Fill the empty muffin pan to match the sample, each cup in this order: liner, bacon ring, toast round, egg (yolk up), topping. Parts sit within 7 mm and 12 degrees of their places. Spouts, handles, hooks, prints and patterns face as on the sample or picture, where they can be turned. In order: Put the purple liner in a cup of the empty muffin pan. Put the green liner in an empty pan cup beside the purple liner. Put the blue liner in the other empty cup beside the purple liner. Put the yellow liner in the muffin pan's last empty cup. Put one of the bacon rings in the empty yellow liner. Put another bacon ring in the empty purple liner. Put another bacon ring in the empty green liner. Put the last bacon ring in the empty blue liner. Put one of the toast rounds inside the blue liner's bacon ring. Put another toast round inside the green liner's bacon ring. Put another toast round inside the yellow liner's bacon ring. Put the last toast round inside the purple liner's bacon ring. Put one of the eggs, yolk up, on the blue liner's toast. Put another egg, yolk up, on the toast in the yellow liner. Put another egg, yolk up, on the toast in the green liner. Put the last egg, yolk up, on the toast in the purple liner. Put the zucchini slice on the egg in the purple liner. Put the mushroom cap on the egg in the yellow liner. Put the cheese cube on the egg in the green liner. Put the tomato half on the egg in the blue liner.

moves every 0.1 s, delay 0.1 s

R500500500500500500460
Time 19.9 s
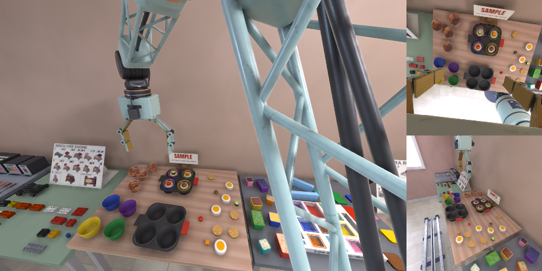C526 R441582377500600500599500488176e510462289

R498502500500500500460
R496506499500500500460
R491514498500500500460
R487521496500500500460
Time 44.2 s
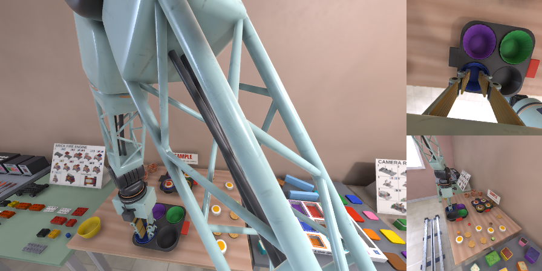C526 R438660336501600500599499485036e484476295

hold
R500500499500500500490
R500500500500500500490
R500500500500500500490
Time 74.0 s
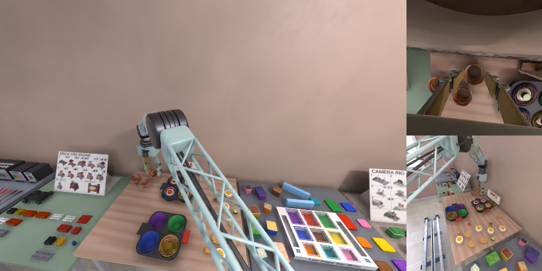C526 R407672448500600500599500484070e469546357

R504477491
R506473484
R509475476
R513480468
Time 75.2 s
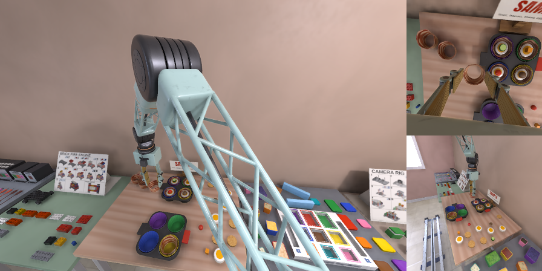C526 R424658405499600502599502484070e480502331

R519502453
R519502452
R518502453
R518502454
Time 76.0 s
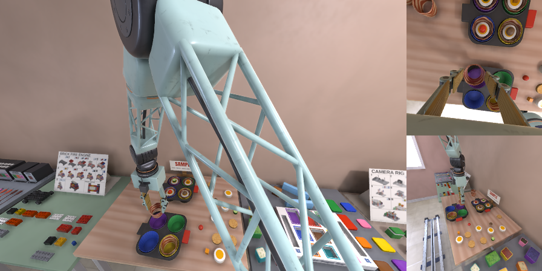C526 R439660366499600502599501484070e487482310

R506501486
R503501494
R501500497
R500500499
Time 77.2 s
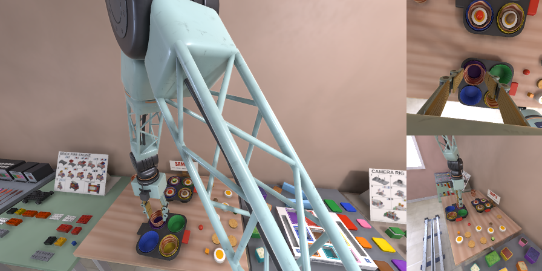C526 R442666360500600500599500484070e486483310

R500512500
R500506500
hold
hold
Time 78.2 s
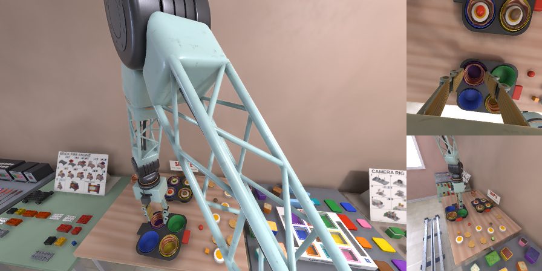C526 R442670360500600500599500484071e483486313

hold
hold
hold
hold
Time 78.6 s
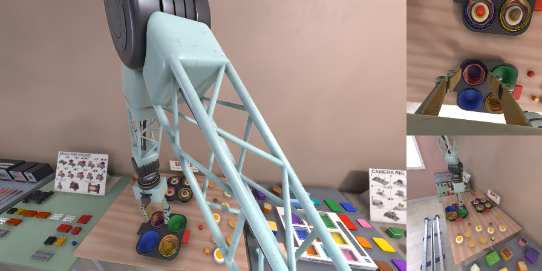C526 R442670360500600500599500484083e483486313

R500496500
R499492501
R496488506500499500500
R492487512500498500500
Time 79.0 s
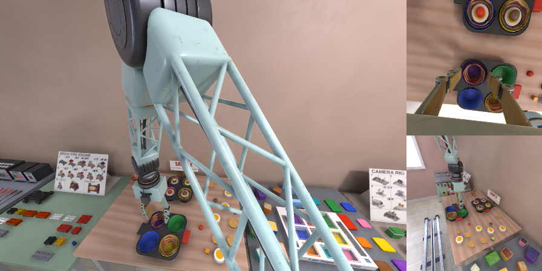C526 R442669360500600500599500484083e484485312

R487489521500496500500
R481492529500494500500
R476497536500493500500
R473501540500492500500
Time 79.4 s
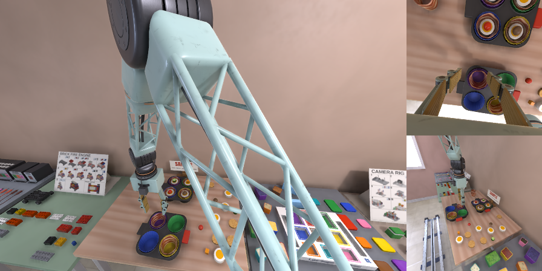C526 R437664367500600500599500489083e483486314

R471504543501491500500
R470505545501491501500
R470505545501491501500
R470505545502491501500
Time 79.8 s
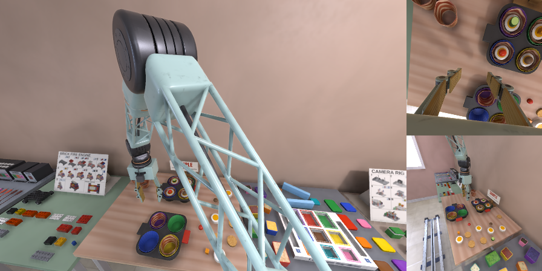C526 R425664385501600499600499502083e477498324

R469506545502491502500
R469505545502491502500
R470506545502491502500
R471505543503491502500
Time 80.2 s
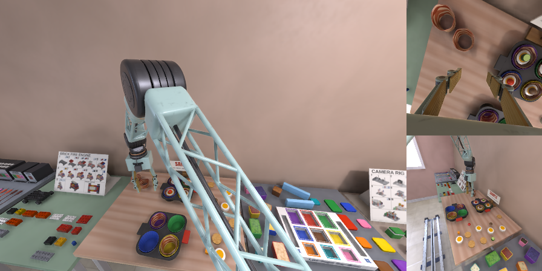C526 R410666407501600498599499517083e470513334

R475505539503492502500
R479505532502493501500
R484504523502495501500
R489503516
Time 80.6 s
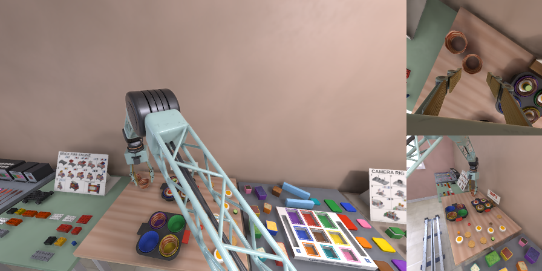C526 R400668422501600498596499528083e464530343

R494500508503499502500
R498501504
hold
hold
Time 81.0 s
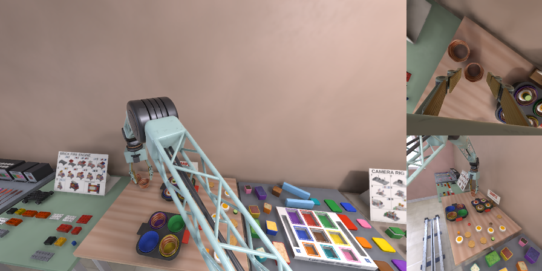C526 R396668428501600500595500532083e463534345

hold
hold
R499504500
R499508500
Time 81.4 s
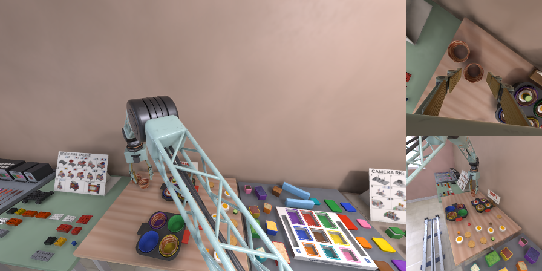C526 R396668428500600500595500532083e463533345

R500511500
R500510500
R500506500
hold
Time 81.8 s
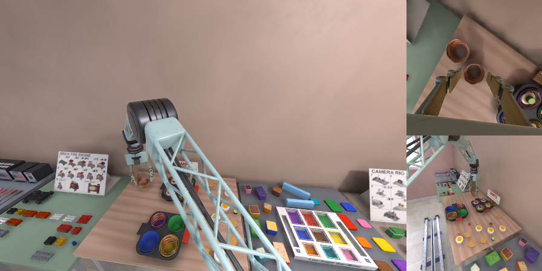C526 R396672428500600500595500532083e462535345

R500500500
hold
hold
hold
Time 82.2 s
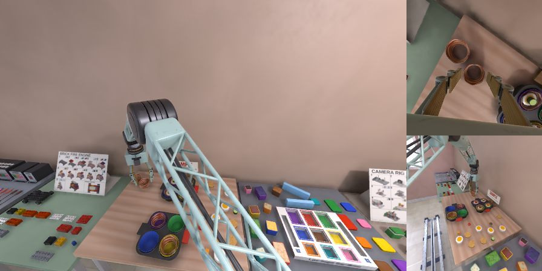C526 R396673428500600500595500532083e462535346

R500500500500500500487
hold
hold
hold
hold
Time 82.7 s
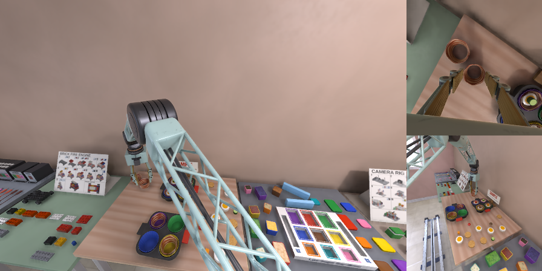C526 R396673428500600500595500532071e462535346

hold
R501497499500500500497
R503494497499500500496
R508490492499500500509
R513489486
R520487479
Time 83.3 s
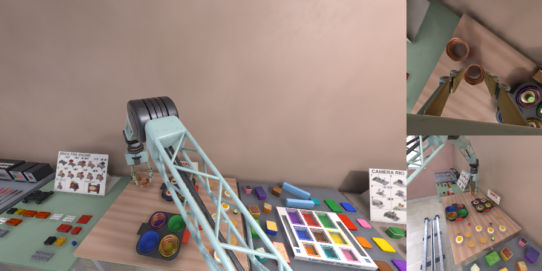C526 R398671426500600500595500532070e464532344

R525487474
R530488469
R532488466
R533488465
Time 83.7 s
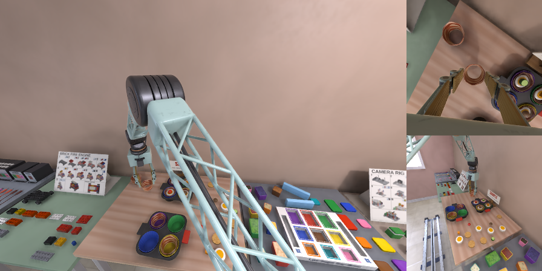C526 R408666415499600501595501532070e470516337

R534490465
R535491464
R534492464
R534493464
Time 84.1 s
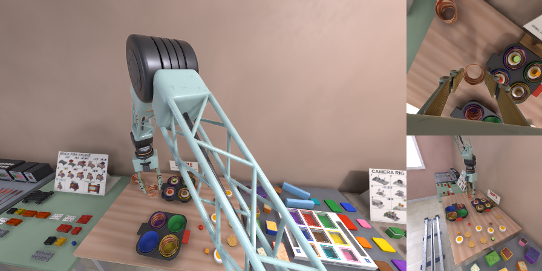C526 R423662400499600501595501532070e479500328

R535495464
R535496464
R535498464
R535499464
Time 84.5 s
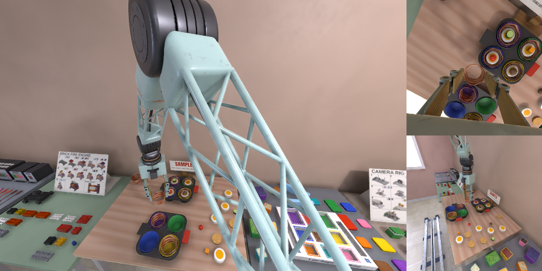C526 R438659384499600501595501532070e488488319

R535499464
R534500465
R532501467
R528501471
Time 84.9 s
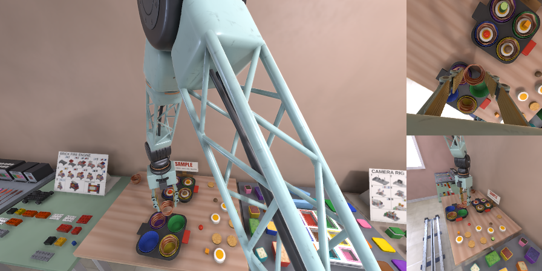C526 R454659368499600501595501532070e496479311

R523501477
R516502484
R510502490
R505501495
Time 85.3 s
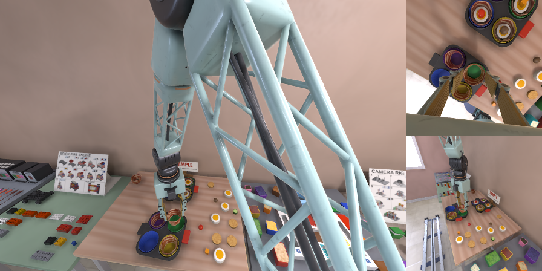C526 R464659358499600501595501532070e500474307

R502500498
R500500499
hold
hold
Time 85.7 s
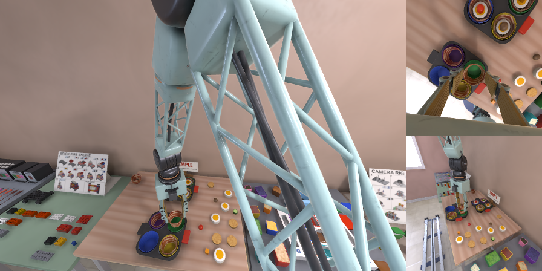C526 R465660356500600500595500532070e501474307

hold
R500505500
R500511500
R500518501
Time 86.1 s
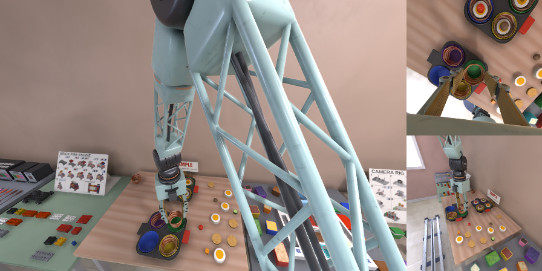C526 R465660356500600500595500532070e500474308

R500521500
R500518500
R500512500
R501506500
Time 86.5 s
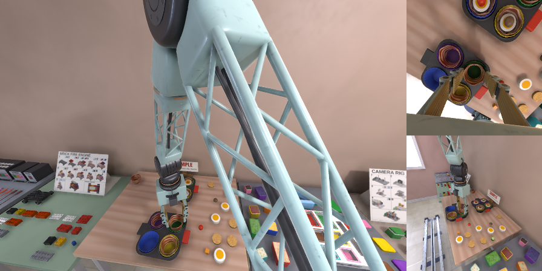C526 R466669356500600499595500532070e497479312

hold
hold
R499499500501500500500
hold
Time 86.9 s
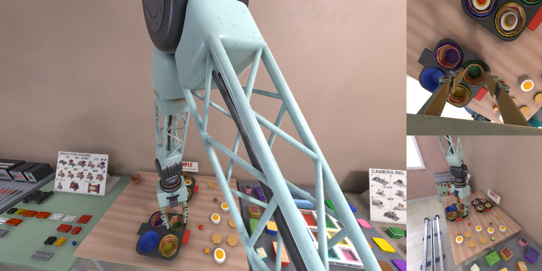C526 R466670356500600499595500532070e496480314

hold
R501500500500500500513
hold
R500500500
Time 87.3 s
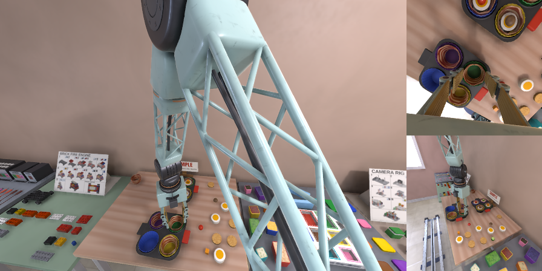C526 R466670356500600500595500532070e496480313

hold
hold
hold
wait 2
R500496500
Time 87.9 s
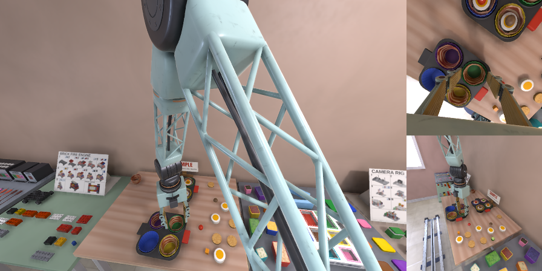C526 R466670356500600500595500532083e496480313

R499492501
R496489504
R491488509
R484488515
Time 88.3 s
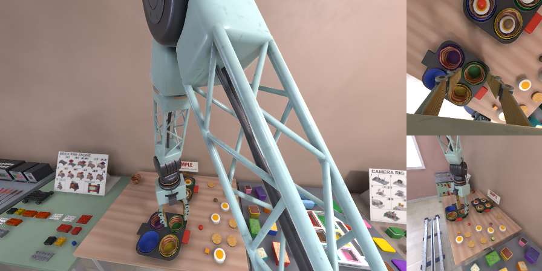C526 R464666358500600500595500532083e497478312

R477491521
R471496527
R466499531
R464501533
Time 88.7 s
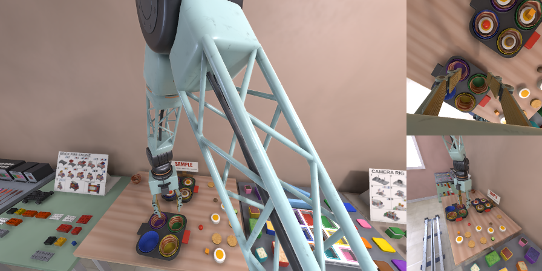C526 R454663368501600499595499532083e494481313

R463503534
R462503535
R462503535
R463504535
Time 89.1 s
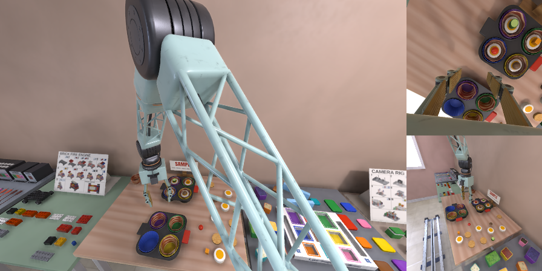C526 R439664381501600499595499532083e485490320

R462504535
R462504535
R462503535
R462504536
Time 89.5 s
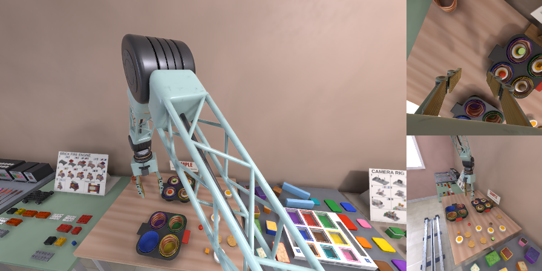C526 R421665398502600498595499532083e476502328

R462504536
R462504536
R463504535
R462504535
